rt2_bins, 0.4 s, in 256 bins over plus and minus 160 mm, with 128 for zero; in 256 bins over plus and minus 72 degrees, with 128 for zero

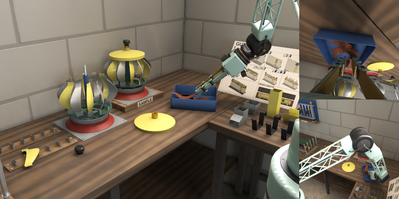R 703 -530 865, 61 37 -70, -52 86 0, 23. Base. Camera -42 624 1371, 64 -67 -38, -73 -69 -1

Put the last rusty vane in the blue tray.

0 120 123 107 128 128 128 239 128 128 128
